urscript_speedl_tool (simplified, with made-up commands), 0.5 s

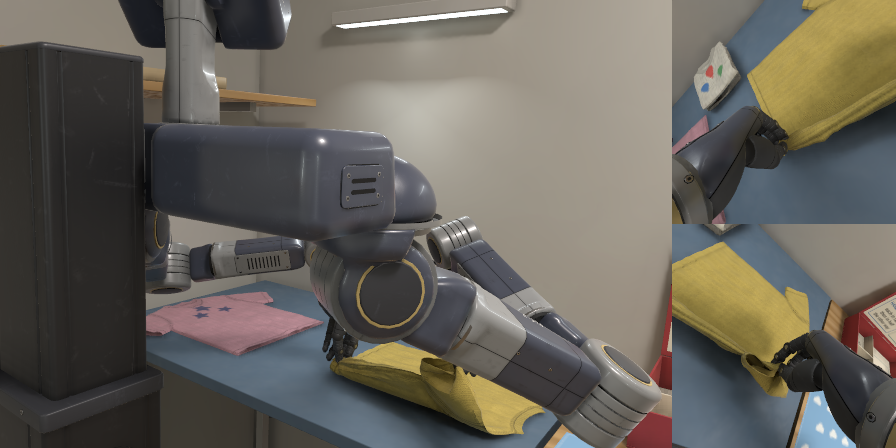R 220 378 913, -10 98 -14, 60 17 78, 0, tips 18 54 119, 31 55 125, 4 52 123, -12 51 122, -28 53 110. L 23 445 1087, -17 96 -22, -58 -28 -76, 0, tips 12 -53 119, 19 -60 126, 3 -57 126, -12 -51 122, -28 -53 109. Base. Camera 484, 1 16 99, 100 -4 0

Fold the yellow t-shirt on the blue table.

right: speedl(in_tool([0.000, 0.065, -0.018, 0.09, 0.00, 0.00]), a=5)
right: rq_move(255)
right: set_thumb([0.000, 0.000, 0.000])
right: set_index([0.000, 0.000, 0.000])
right: set_middle([0.001, -0.002, -0.001])
right: set_ring([0.000, -0.002, 0.000])
right: set_little([0.000, -0.002, 0.000])
left: speedl(in_tool([0.001, -0.016, -0.010, -0.15, -0.01, 0.00]), a=5)
left: rq_move(255)
left: set_thumb([0.000, 0.000, 0.000])
left: set_index([0.000, 0.000, 0.000])
left: set_middle([0.000, 0.000, 0.000])
left: set_ring([0.000, 0.000, 0.000])
left: set_little([0.000, 0.000, 0.000])
set_base([0.000, 0.000, 0.000])
